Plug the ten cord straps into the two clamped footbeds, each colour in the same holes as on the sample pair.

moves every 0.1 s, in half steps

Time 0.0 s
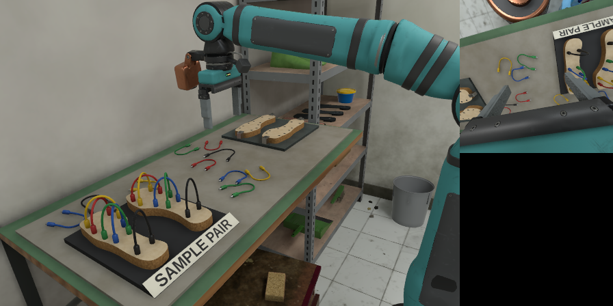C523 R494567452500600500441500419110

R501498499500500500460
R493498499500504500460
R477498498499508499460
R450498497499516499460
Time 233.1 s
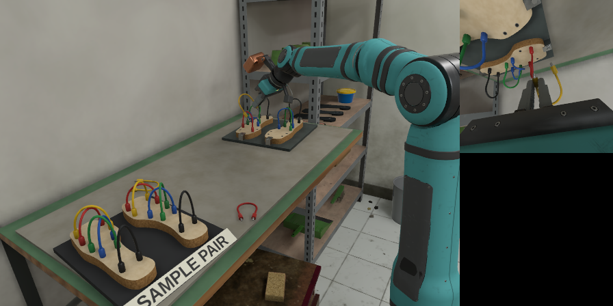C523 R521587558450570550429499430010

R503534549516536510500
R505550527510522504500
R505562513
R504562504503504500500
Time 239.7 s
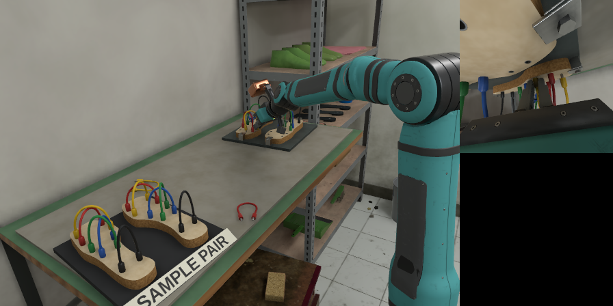C523 R522611565457565563417500444010

hold
hold
hold
R503496497
R505492491
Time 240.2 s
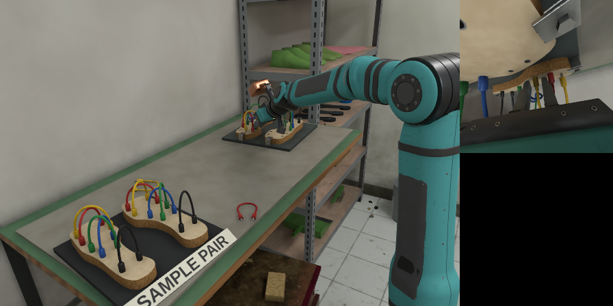C523 R522610565457564563417500444022

R511486483499502499500
R519480471497510497500
R525476460496520493500
R515480459491530489500
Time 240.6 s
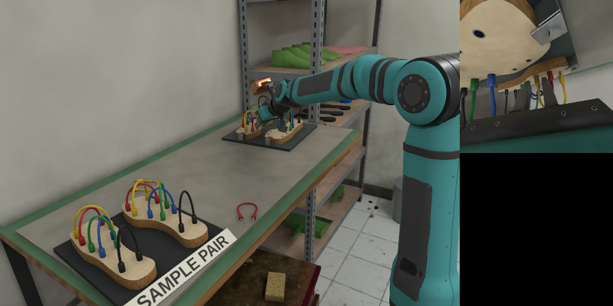C523 R525608561461566564414500448022

R502484463490536487500
R492488470487540488500
R474490475484548488500
R453488480480554486500
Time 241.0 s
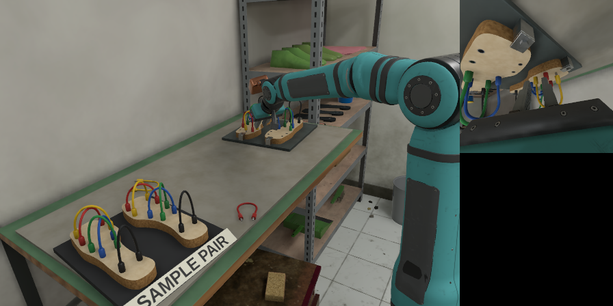C523 R524606555481574565405503469022

R439488489480560486500
R438490499477564486500
R446494507480560489500
R464502518481548493500
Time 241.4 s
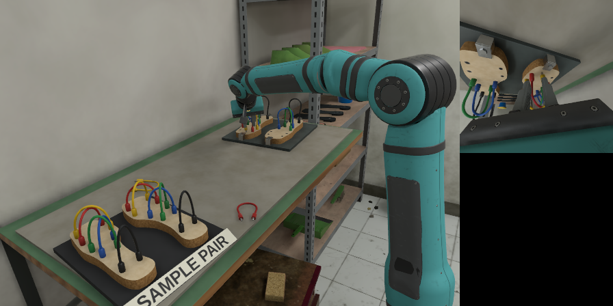C523 R513605555510582556400509504022

R484510523487532496500
R496514521491518497500
R502514516
R502508507
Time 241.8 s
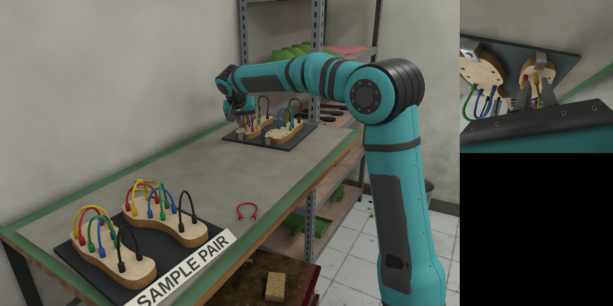C523 R511607559519585548402512518022

R501504501
hold
R501500499
hold
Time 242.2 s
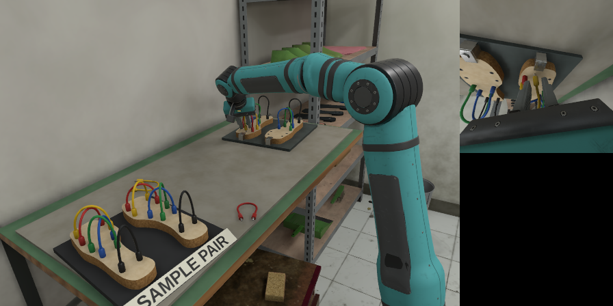C523 R511608559519585548402512518022

hold
hold
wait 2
R500496497500500500478
hold
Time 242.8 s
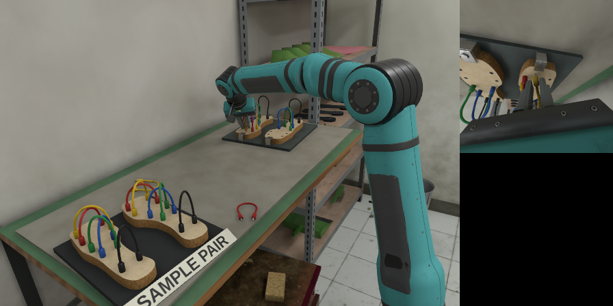C523 R511609560519585548402512518011

hold
hold
R499496499501500501500
R496492504504500504500
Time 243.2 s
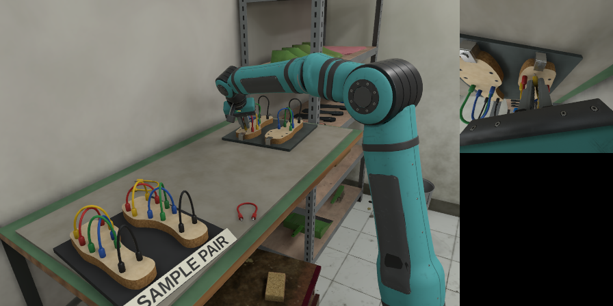C523 R511608560519585548402511518010

R488488516507500507500
R477486530514500511500
R473488537517500514500
R475490532516500512500
